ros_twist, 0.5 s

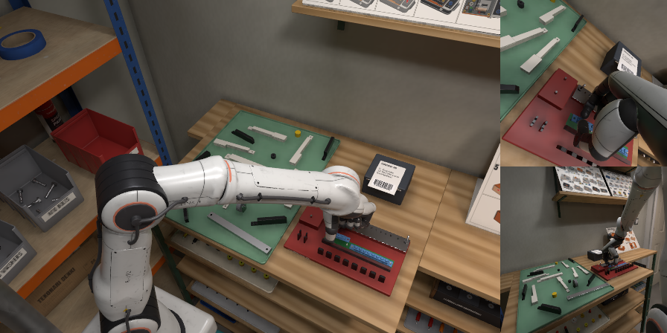R 503 -310 917, -19 2 -98, 98 -8 -19, 0, tips 24 52 155, 26 77 157, 9 62 97, -14 58 86, -31 57 79. Base. Camera -86 -450 1801, 58 38 -71, 47 -88 -9

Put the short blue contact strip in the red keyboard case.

twist: {linear: {x: -0.007, y: -0.001, z: -0.019}, angular: {x: 0.00, y: 0.00, z: -0.11}}
gripper: {position: 0.000}
thumb: {thumb_x: 0.000, thumb_y: 0.000, thumb_z: 0.000}
index: {index_x: 0.000, index_y: 0.000, index_z: 0.000}
middle: {middle_x: 0.000, middle_y: 0.000, middle_z: 0.000}
ring: {ring_x: 0.000, ring_y: 0.000, ring_z: 0.000}
little: {little_x: 0.000, little_y: 0.000, little_z: 0.000}
cmd_vel: {linear: {x: 0.000, y: 0.000}, angular: {z: 0.000}}
